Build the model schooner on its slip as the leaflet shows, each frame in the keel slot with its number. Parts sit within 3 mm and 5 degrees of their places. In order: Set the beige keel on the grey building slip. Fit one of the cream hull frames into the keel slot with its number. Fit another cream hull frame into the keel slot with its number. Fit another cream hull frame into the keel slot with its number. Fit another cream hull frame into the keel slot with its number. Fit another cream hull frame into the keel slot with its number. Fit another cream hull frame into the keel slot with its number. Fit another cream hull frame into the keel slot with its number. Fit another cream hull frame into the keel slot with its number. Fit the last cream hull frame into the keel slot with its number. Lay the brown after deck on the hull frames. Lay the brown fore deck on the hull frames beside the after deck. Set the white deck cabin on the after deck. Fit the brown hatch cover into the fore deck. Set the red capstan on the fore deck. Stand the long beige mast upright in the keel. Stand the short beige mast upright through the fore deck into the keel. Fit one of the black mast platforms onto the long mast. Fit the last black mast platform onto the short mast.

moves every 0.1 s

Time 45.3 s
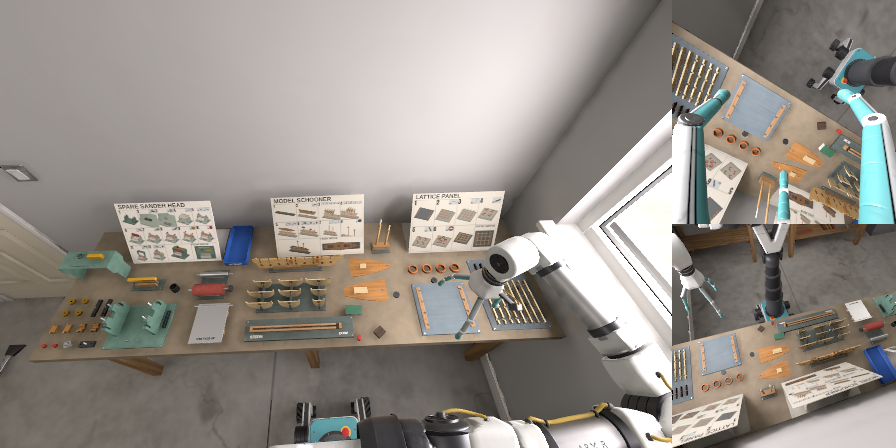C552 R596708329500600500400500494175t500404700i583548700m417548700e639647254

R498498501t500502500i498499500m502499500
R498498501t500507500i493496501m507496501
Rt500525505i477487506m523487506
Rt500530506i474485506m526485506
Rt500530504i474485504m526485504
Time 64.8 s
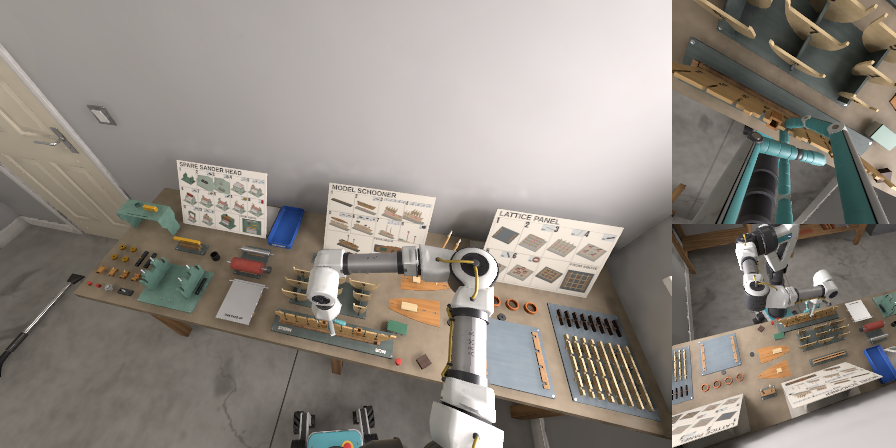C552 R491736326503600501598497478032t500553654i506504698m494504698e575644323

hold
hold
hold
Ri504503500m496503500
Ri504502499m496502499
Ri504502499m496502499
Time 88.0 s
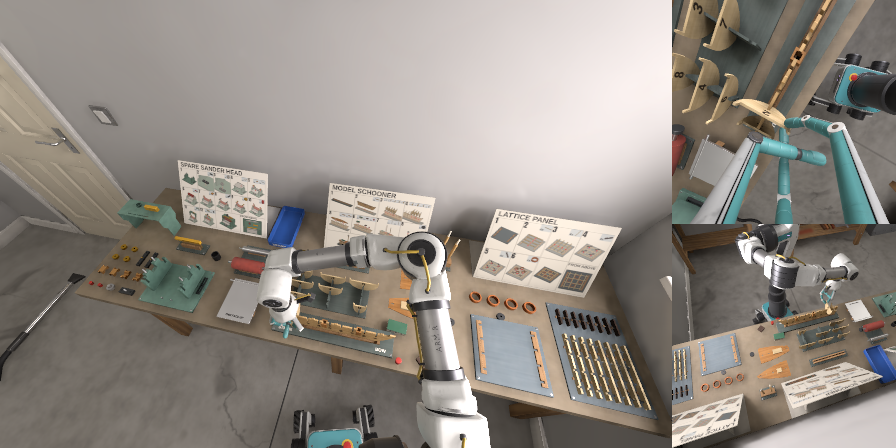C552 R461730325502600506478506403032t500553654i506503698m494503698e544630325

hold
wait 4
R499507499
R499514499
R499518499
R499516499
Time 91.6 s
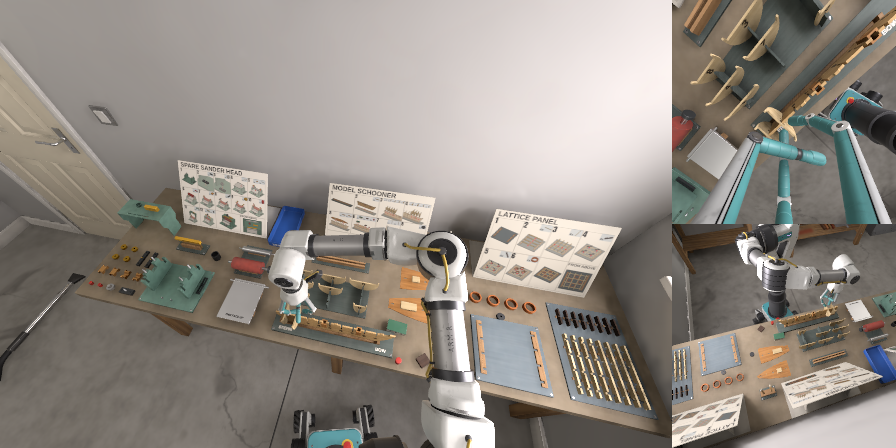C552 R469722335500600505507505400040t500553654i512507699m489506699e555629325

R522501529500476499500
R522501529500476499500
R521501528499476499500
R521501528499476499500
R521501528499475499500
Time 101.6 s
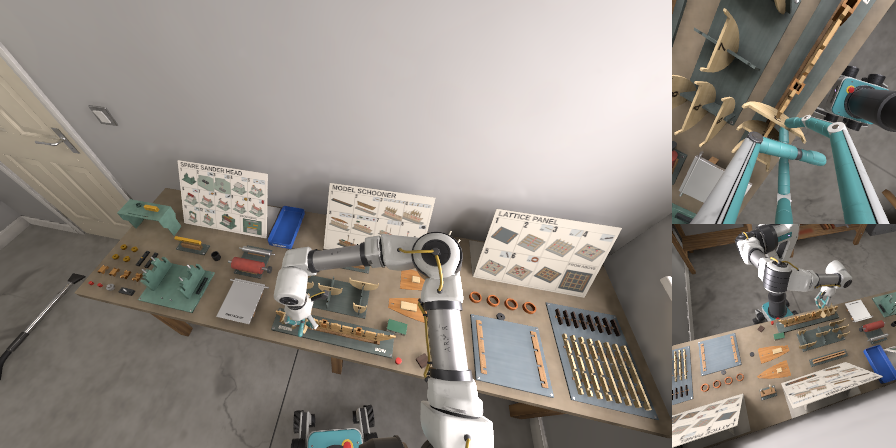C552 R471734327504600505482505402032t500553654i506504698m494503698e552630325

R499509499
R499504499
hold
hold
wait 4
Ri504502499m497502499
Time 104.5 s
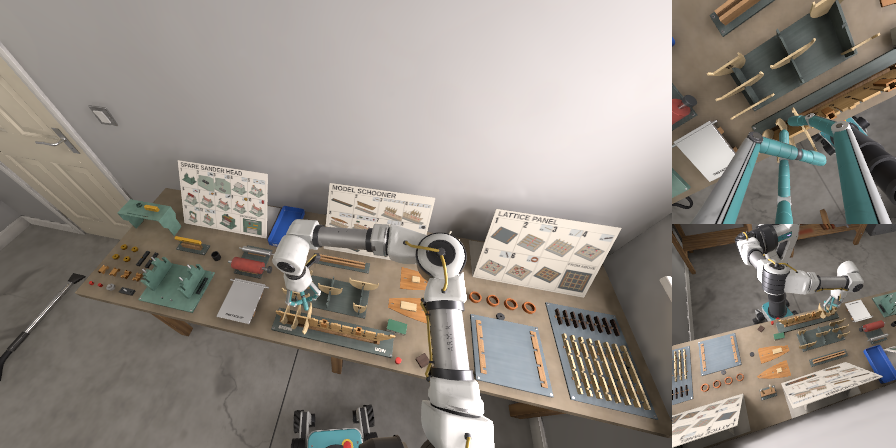C552 R469723344501600504535503406040t500553654i512507699m488507700e554632325

R496501525499477500500
R496501525500477500500
R496501525500477500500
R497501525500476500500
R497501525500476500500
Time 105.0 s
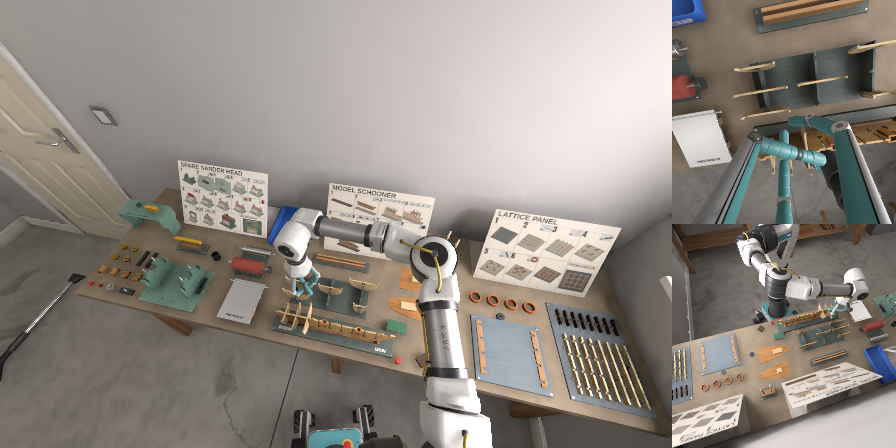C552 R468724355500600502564501423040t500553654i512507699m488507700e552637327

R496502525500476500500
R496503524500477500500
R496504521500477500500
R497507518500477499500
R498511515500476499500
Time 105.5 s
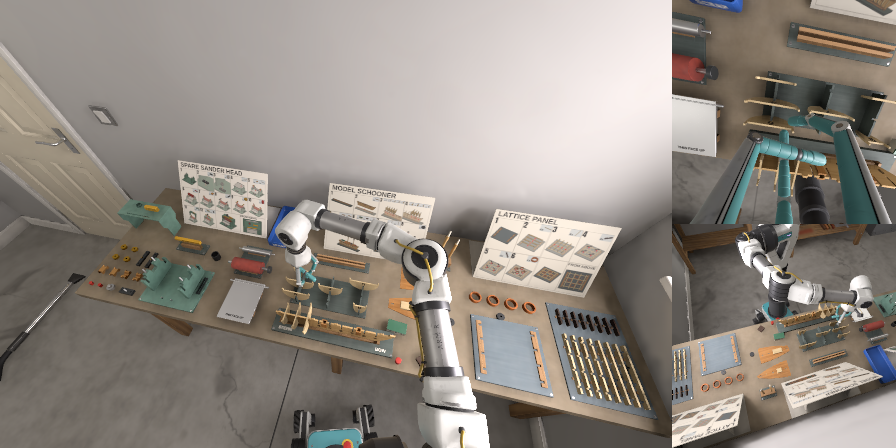C552 R467726365500600501586501449040t500553654i512507699m488507700e548642328

R498514511500476500500
R498518507499476500500
R499519505499478500500
R499514502500484500500
hold
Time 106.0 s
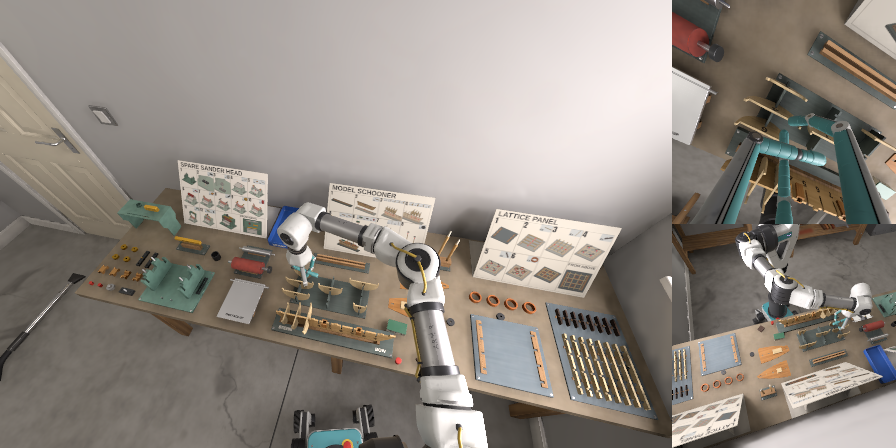C552 R467733368500600500598500478040t500553654i512507699m488507700e546647329

hold
hold
hold
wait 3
R499509499
R500519500
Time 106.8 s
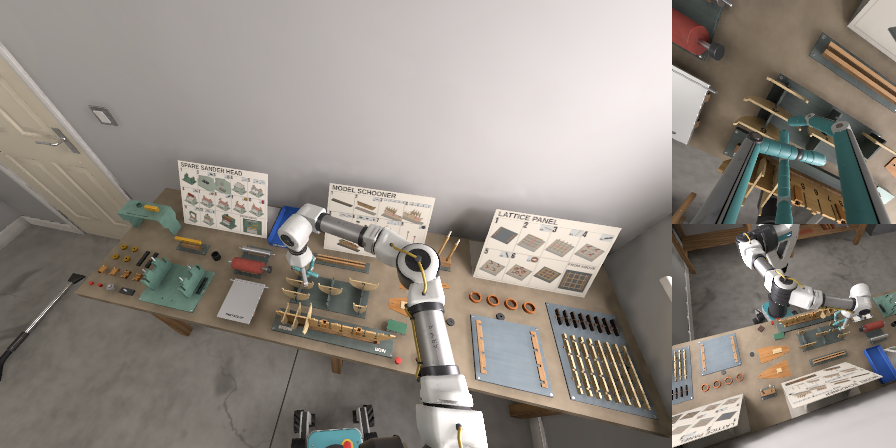C552 R467735368500600501598500479040t500553654i512507699m488507700e546648329

R500526500
R499525500
R499517499
hold
hold
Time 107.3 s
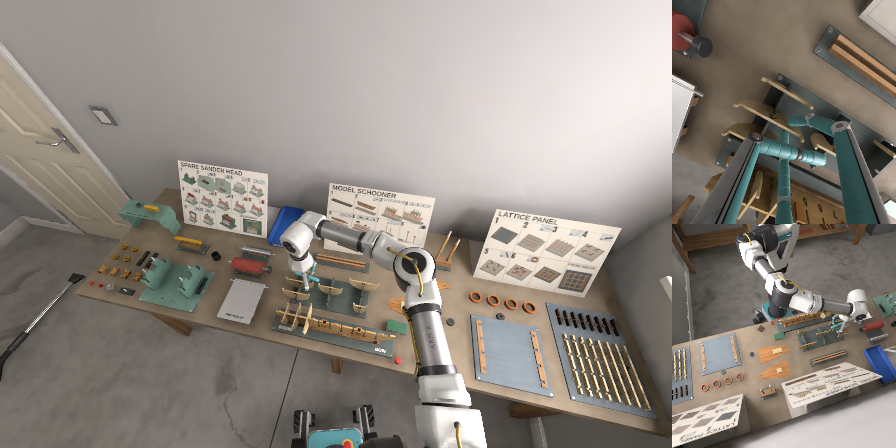C552 R467743368500600501598500479040t500553654i512507699m488507700e546653329

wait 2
Ri493496498m508495497
hold
Ri494496498m507496497
Ri493496498m507497498
Ri492497497m508497497
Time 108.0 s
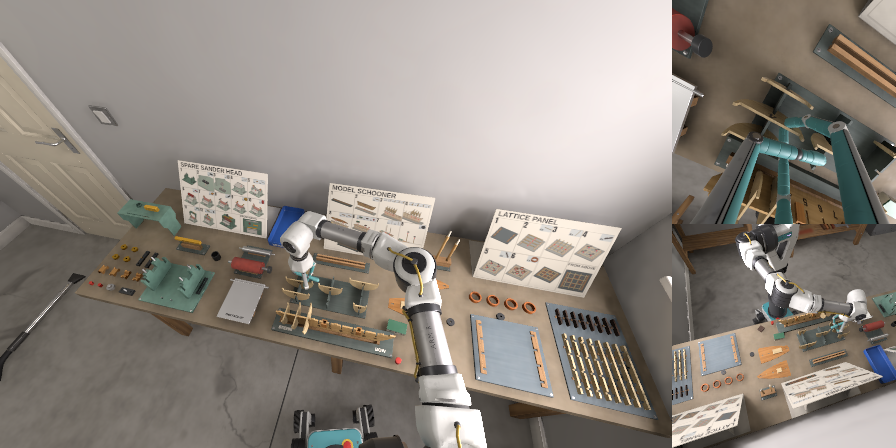C552 R467743368500600501598500479032t500553654i507503698m493503698e546653329

Ri491497497m509498497
Ri491498497
Ri491499497m510499497
Ri490499497m510500497
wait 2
R499487499
R499473499
R499458499e501477498
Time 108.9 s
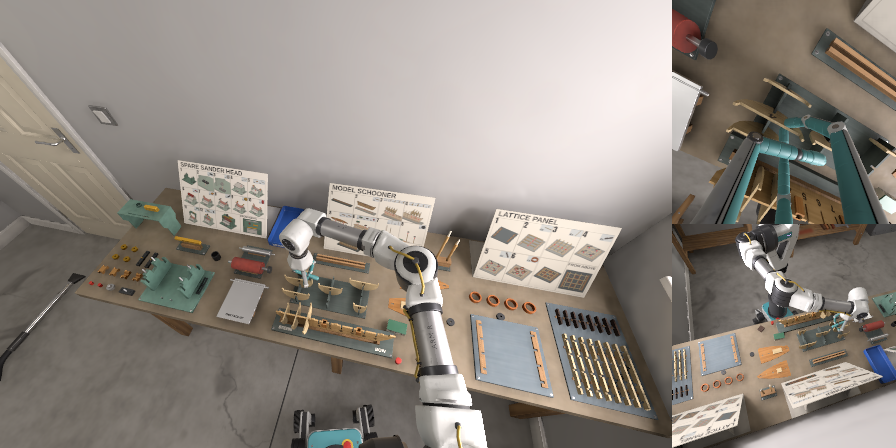C552 R467738368500600501598500479032t500553654i506503698m494503698e546651329

R500450498500501500500
R500449498500507500500
R500452497500514500500
R501461494500520500500
R502470490500523500500
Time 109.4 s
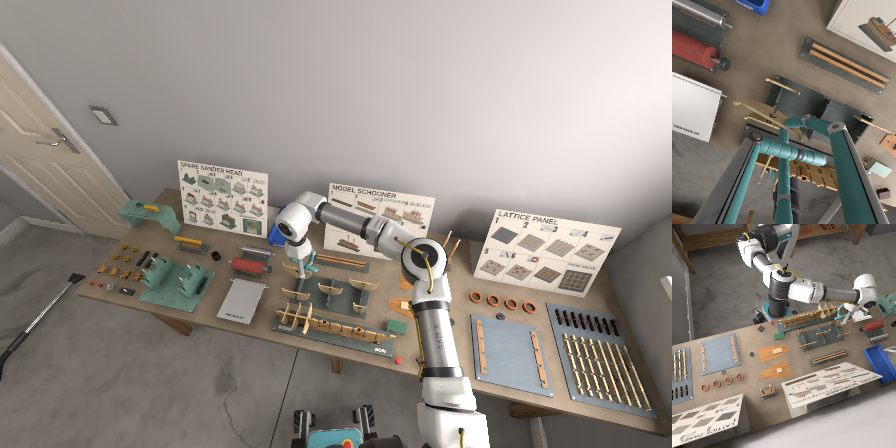C552 R467719367500600501593501463032t500553654i506503698m494503698e547640328

R503478485500524500500
R505485480500524500500
R507490475501524500500
R508495471501524500500
R509498468501524500500
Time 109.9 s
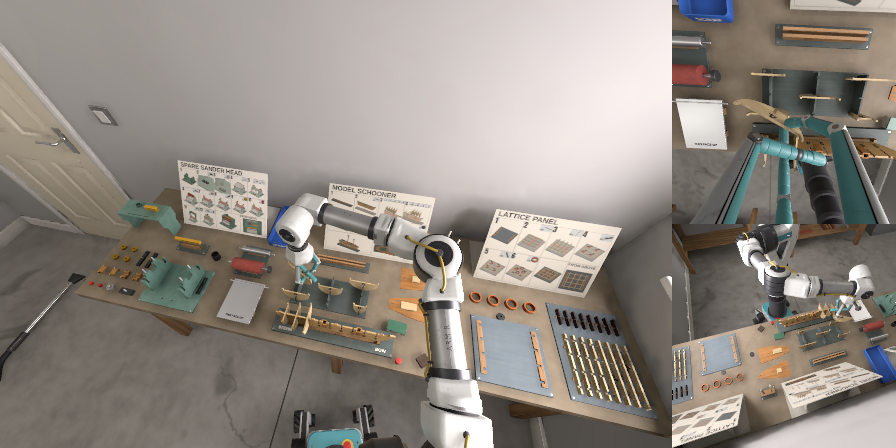C552 R470714358500600503575502433032t500553654i506503698m494503698e553634326

R509499467500525501500
R509499466500525501500e516489495
R510499467500525501500
R509499467500524500500
R509499467500524500500
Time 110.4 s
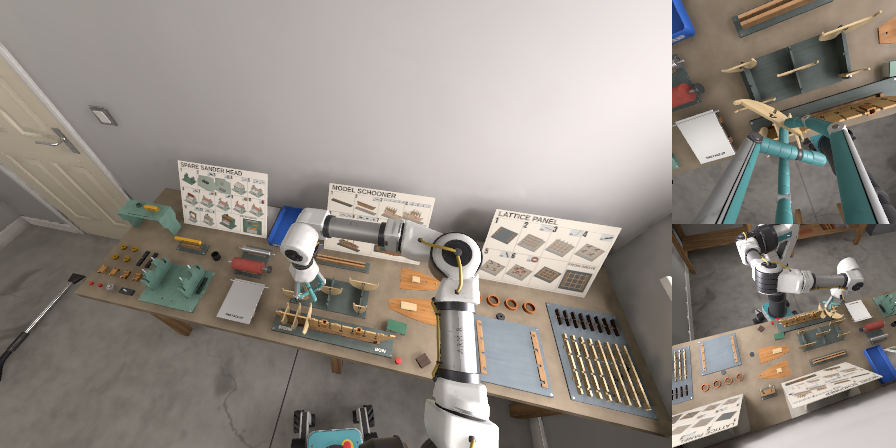C552 R474714345499600504546503411032t500553654i506503698m494503698e560629324

R509499467500525500500
R509499466500525500500
R510499467500525500500
R509499467500524500500
R508501468500524501500
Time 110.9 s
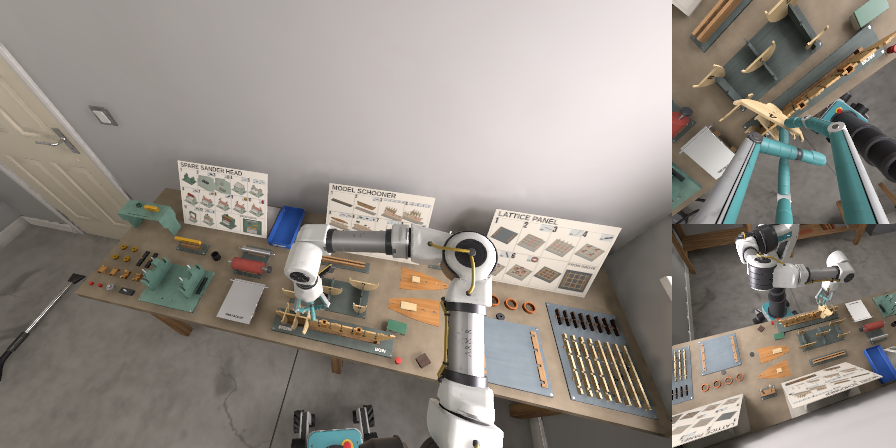C552 R478714332500600504515504401032t500553654i506503698m494503698e565624321

R508503471500525501500e507490494
R506510477500525500500
R504515484500523500500
R501513491500516500500
R500507496
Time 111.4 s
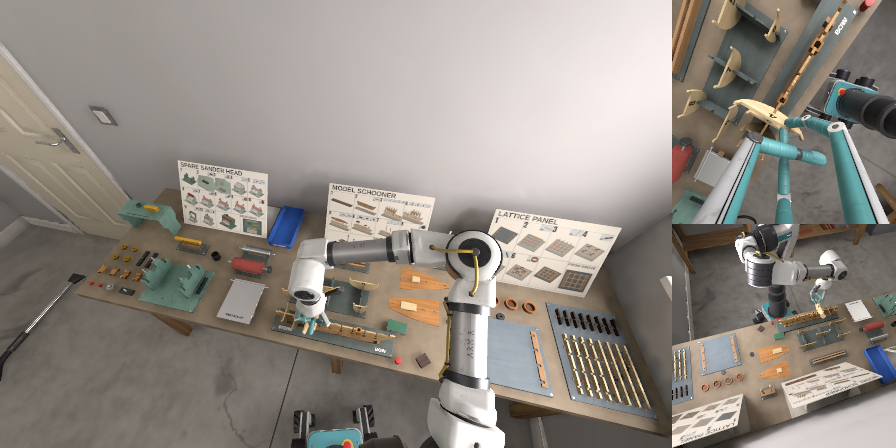C552 R481718324501600505482505402032t500553654i506503698m494503698e565621320

hold
R499500499500501500500
hold
hold
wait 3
R498501497501500498500
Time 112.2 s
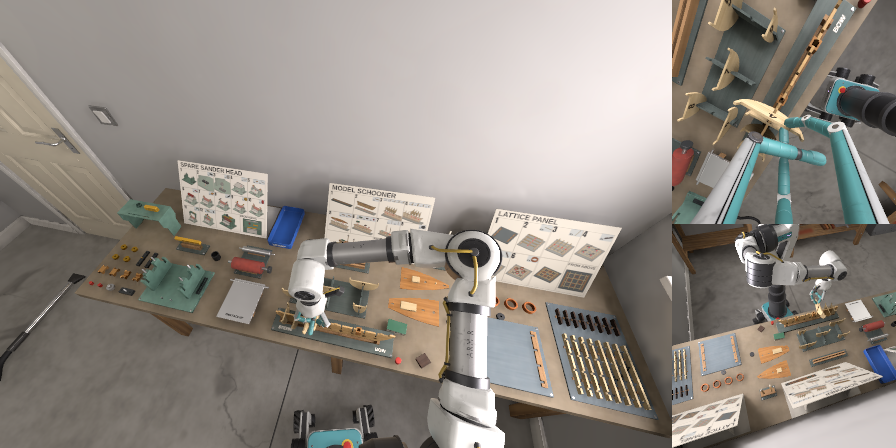C552 R481719324501600505479505402032t500553654i506503698m494503698e565622320

R498504496501500497500
R498507497501500497500
R498511498
R499517499
R499521499
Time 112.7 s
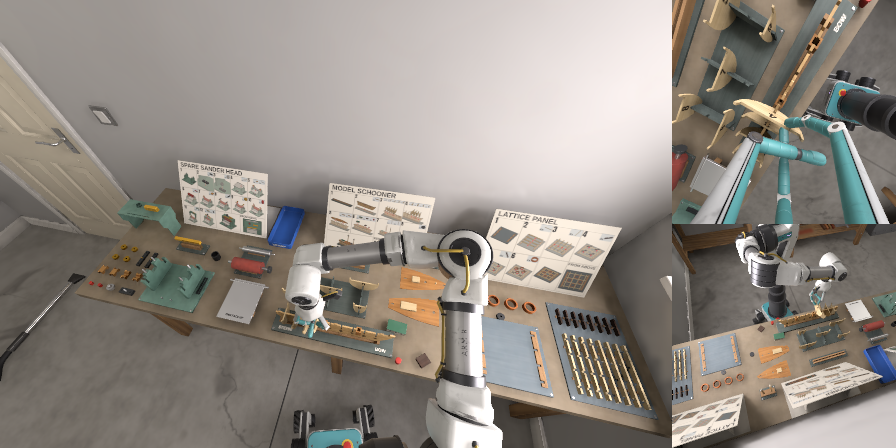C552 R481724323504600505479506402032t500553654i506503698m494503698e562622321

R499519499
R499515499
R499511498
R499508498
R499505499
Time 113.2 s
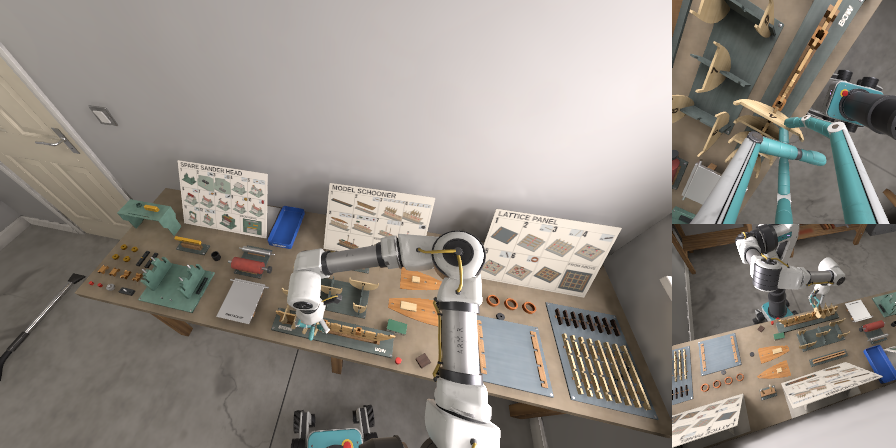C552 R481730323504600505479506402032t500553654i506503698m494503698e561626323

hold
R499500499
hold
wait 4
R499507499
R499514499501500500500
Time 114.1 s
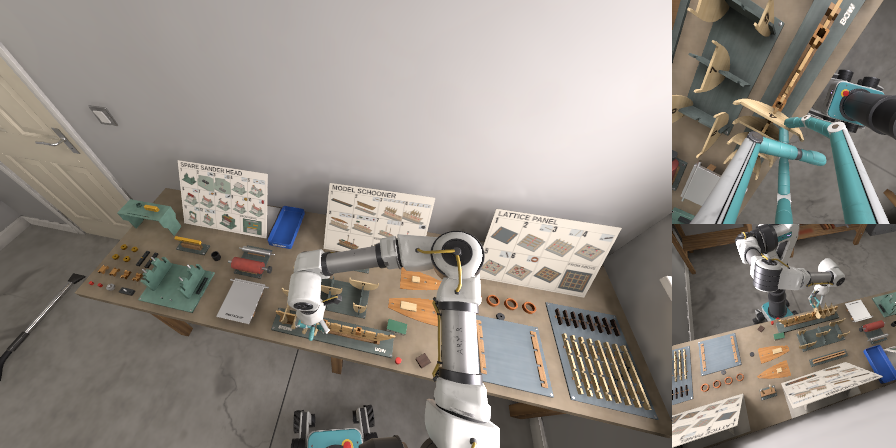C552 R481732323504600506479506402032t500553654i506503698m494503698e561626323

R499518498
R499516498
hold
R499504499
hold
